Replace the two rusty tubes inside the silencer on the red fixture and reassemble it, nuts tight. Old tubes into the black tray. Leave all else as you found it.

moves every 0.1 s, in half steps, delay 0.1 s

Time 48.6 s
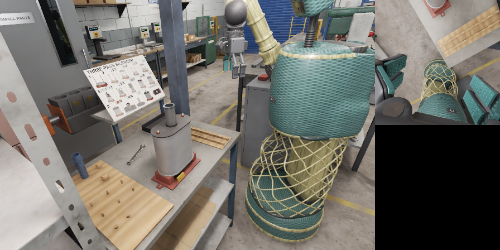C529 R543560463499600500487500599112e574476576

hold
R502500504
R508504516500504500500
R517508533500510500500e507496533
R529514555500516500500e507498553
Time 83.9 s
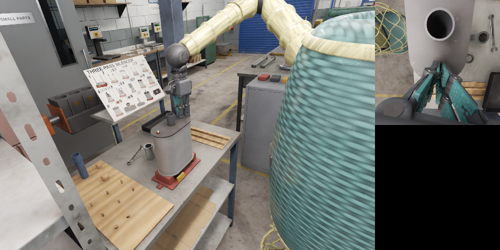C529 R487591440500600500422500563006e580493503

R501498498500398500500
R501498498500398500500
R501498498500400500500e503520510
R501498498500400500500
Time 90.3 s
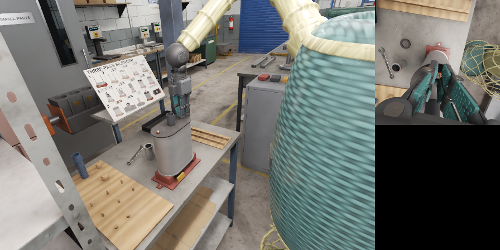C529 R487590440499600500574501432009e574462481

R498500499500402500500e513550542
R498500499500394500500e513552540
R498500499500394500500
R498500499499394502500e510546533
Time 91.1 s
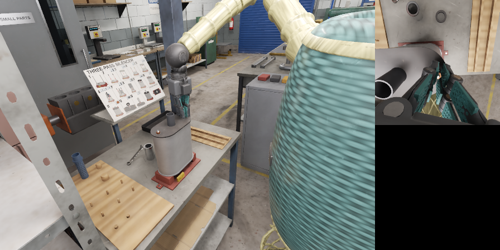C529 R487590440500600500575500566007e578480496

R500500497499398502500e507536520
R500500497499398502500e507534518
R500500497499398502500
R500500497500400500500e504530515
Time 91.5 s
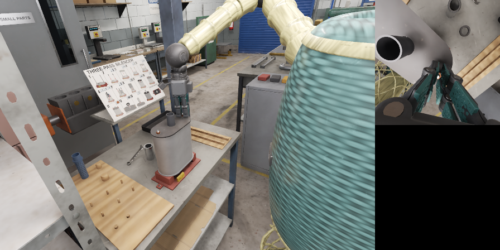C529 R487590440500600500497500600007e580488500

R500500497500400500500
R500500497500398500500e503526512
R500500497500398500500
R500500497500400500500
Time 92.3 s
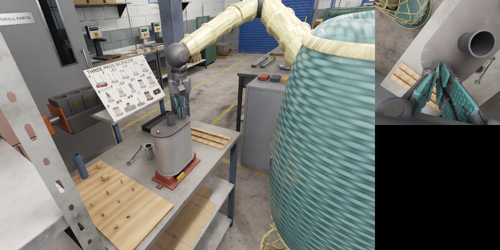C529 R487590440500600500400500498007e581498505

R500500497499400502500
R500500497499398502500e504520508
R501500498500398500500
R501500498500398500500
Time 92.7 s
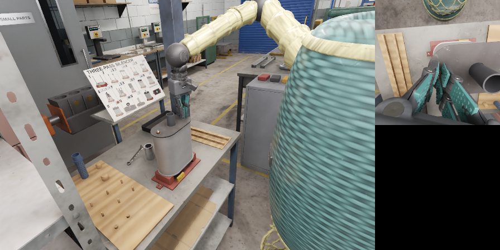C529 R487590440500600500430500429007e581502506

R500500497500400500500e500518507
R500500497500400500500
R498500499500398500500
R498500499500404500500e501516506
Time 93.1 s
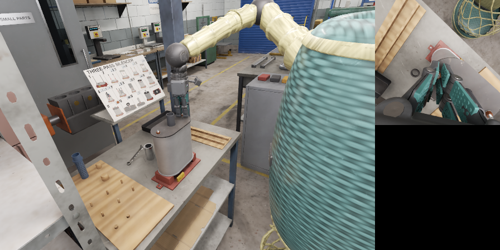C529 R487590440500600501490500400007e581504507

R498500499500438500500
hold
R498500499500496500500
hold
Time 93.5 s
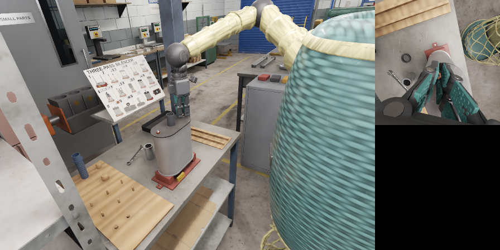C529 R487590440500600500537501407007e581506508

hold
R498500499500506500516
R498500499500518500500
R498500499500552500500
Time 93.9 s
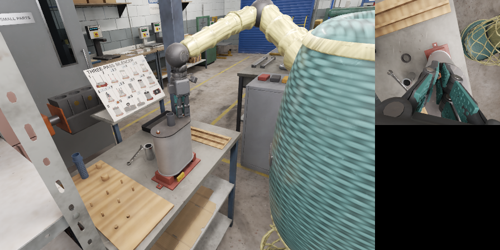C529 R487590440500600500536500407007e581506508

R501498498500586500500
R501498498500600500500e504490498
R501500498500600500500
R501500498500600500500e501490496
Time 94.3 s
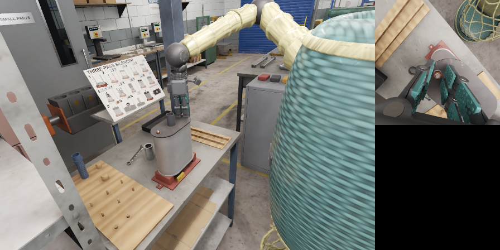C529 R487590440500600500471500404024e581503507

R500498497500602500500
R500500497500602500500e501484496
R498498499500600500500
R501500498501600498500e496486495
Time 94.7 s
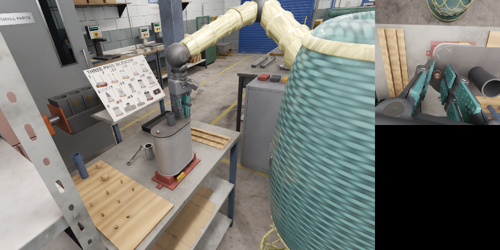C529 R487590440499600500417499444024e582501506

R501500498501602498500
R498500499500602500500
R498498499500600500500e499484494
R501498498500600500500
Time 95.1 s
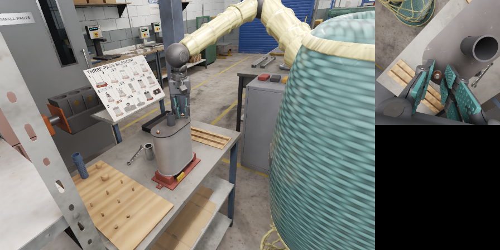C529 R487590440500600500402500518024e581496504

R501500498500602500500e499480492
R498500499500602500500
R498500499500600500500e496478489
R498498499500600500500
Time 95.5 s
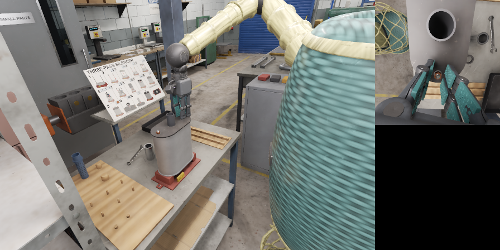C529 R487590440499600500451500587024e580491502

R501498498498600499500e498474486
R500498497500602500500e497478488
R498500499501602498500
R500500500501600498500e495470484
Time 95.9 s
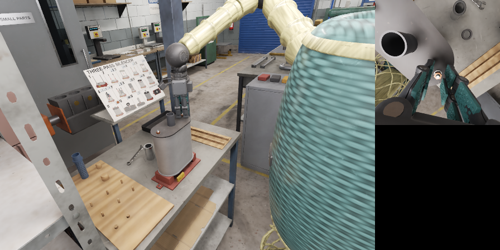C529 R487590440499600500516500599024e580487500

R500498500500600500500
R501498498500602500500e496468482
R498498499500604500500
R500502500500604500500e491462476
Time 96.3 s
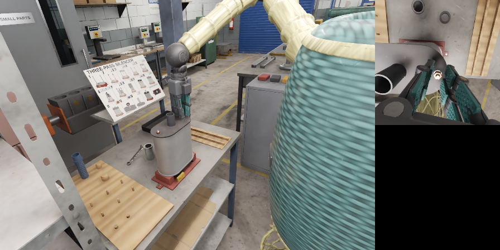C529 R487590440500600500586500550024e578477494

R498500499500604500500e494464475
R501498498500606500500
R501498498500606500500e489454464
R498498499500606500500
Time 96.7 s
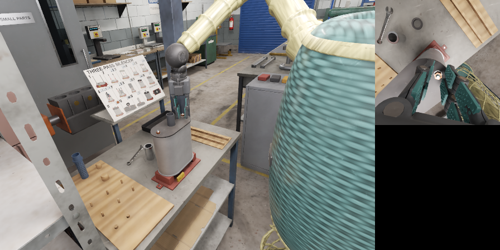C529 R487591440500600500598500482024e576470489

R500500500500586500500e487462468
R500498500500542500500
hold
R500500500500500500500
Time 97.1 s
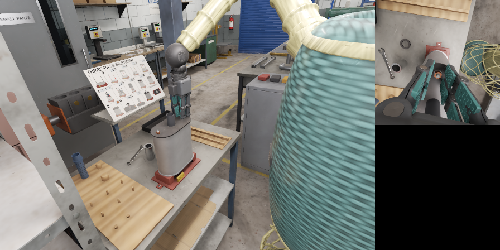C529 R487590440500600500571500430024e574463483

hold
R500500497500496500476
R500500497500492500500
R500500500500470500500
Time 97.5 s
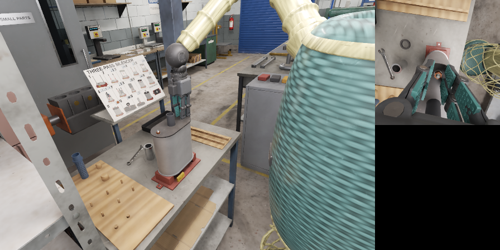C529 R486590440500600500573500431017e574463483

R497498500500432500500e511534528
R498498499500404500500e515548539
R498498499499394502500e515550539
R498498499499394502500e512548537
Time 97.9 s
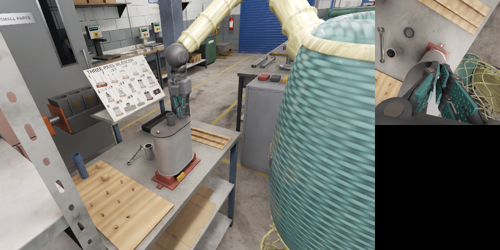C529 R487591440500600500598500479006e577472490

R498498499499394502500e513546532
R498498499499394502500e511544528
R498498499499394502500e511540526
R498498499499396502500e508538523
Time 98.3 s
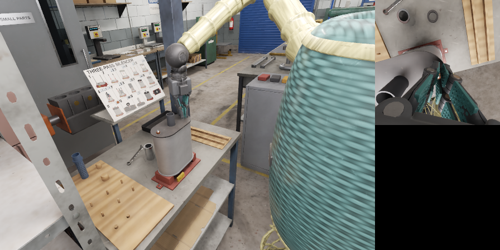C529 R487591440500600500582500557005e579481496

R500498497499398502500e507536520
R500498497499400502500e508534519
R500498497499400502500
R500498497499398502500e506528515
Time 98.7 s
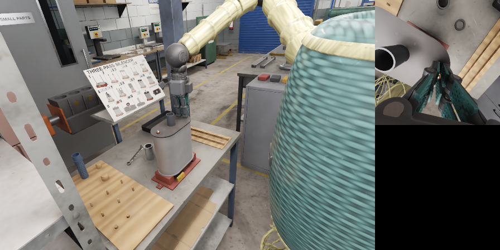C529 R487590440500600500518500598005e580487500

R500498497499398502500e505532516
R500498497499400502500
R500498497499400502500e506526512
R500498497499398502500
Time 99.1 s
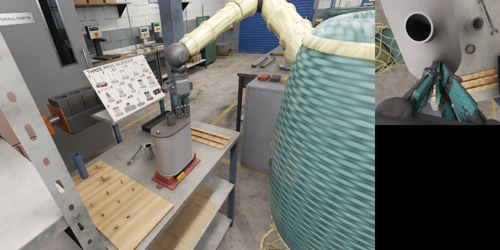C529 R487590440500600500452500588005e580491502

R500498497499398502500e506526512
R501498498499400502500
R501498498499400502500e506522509
R501498498499398502500
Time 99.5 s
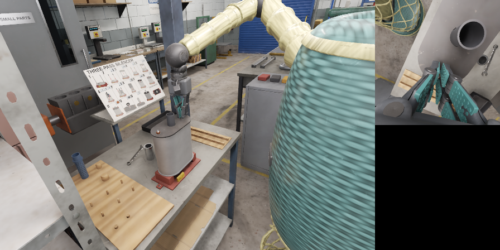C529 R487590440500600500402500520005e581497505

R501498498499398502500e504522508
R501498498499400502500
R501498498499400502500e504520508
R501498498500398503500
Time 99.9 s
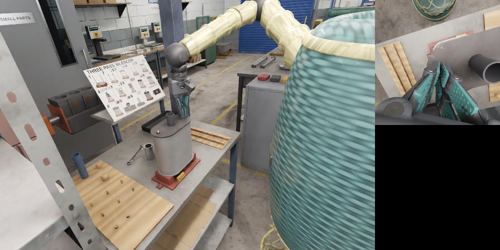C529 R487590440500600500411500454005e581500506

R501498498499398502500e505518506
R501498498500400500500
R501498498500400500500e501516506
R501498498499398502500
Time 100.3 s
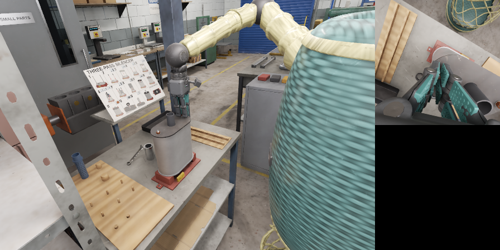C529 R487590440500600500478500402005e581504507

R501498498499400502500
R501498498500434500500
R501498498500476500500
hold
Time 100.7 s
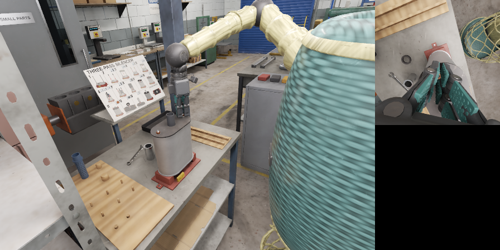C529 R487590440500600500535500406005e581505508

hold
R501498498500506500518
R501498498500518500500
R501498498500550500500e502504501
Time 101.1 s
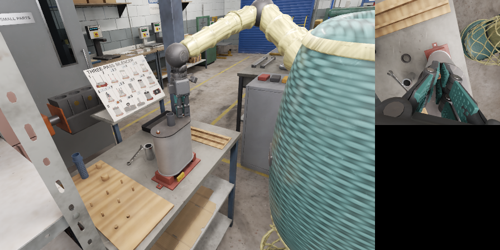C529 R487590440500600500533500406020e582505508

R498500499500584500500
R498500499500600500500
R500498497500600500500e501486496
R501498498500600500500
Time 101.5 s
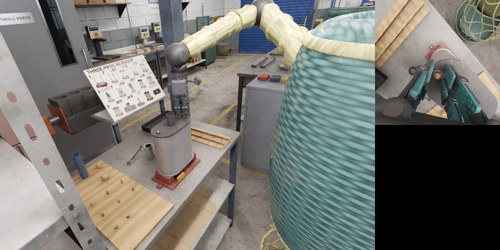C529 R487590440500600500471500404024e582503507

R501500498500602500500
R500500500500602500500e501488496
R498498499500600500500
R500498497500600500500e499486494
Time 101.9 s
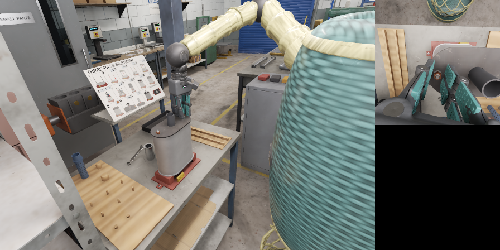C529 R487590440499600500417500444024e582501506

R501500498501602498500
R500500497500602500500e498482493
R498498499500600500500
R500498500500600500500e499482492
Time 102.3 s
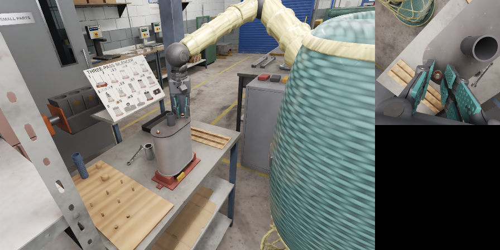C529 R487590440499600500402499518024e581497504

R498498499500602500500
R500500497498602499500e496482492
R500500497500600497500
R500500500501600498500e496478489
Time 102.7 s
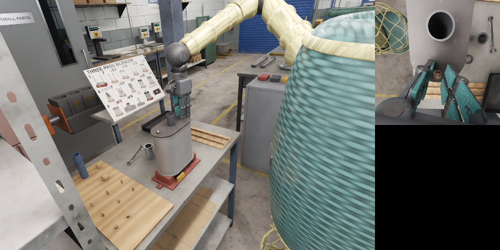C529 R487590440499600500443500582024e581493503

R498498499500602500500
R501498498500602500500e500476487
R500498500500600500500
R498500499500600500500e494472485
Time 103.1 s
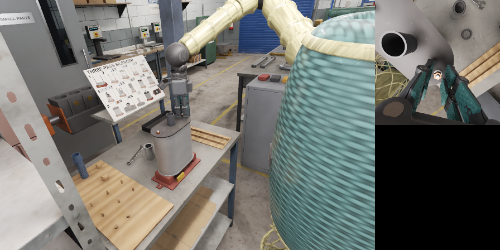C529 R487590440500600500517500599024e580487500

R498498499501600498500e492472484
R501500498501602498500
R500500500500604500500e494464478
R498498499500604500500e496466479
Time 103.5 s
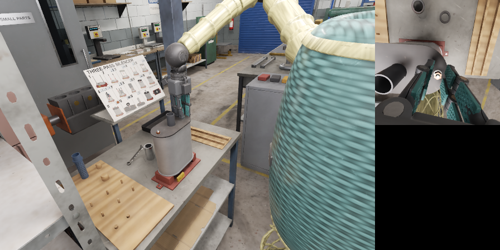C529 R486590440500600500586500550024e578478495

R501500498500604500500
R500500500500606500500e491456468
R500498497500606500500e491458468
R500498500500606500500e488454463
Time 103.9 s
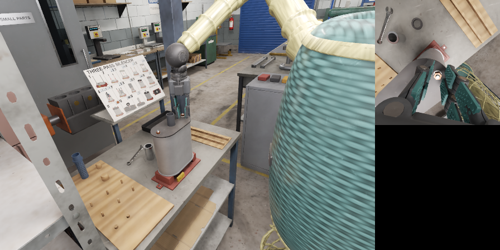C529 R486590440500600500596500472024e576469488

R500498500500586500500
R500498500500542500500e493480482
R501500498
R500500500500500500500
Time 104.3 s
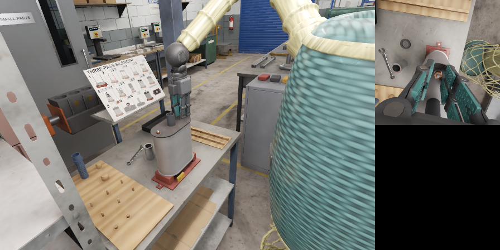C529 R487590440500600500571500430024e575464483

hold
R500500497500496500476
R500500497500492500500
R501500498500470500500e505516514
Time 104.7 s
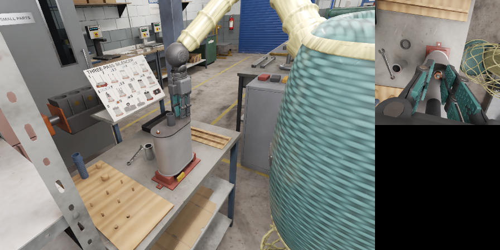C529 R486590440500600500572500431024e575464483

R500500500500432500500e511536528
R498498499500404500500e514548538
R498498499500394500500
R498498499499394502500e512546534
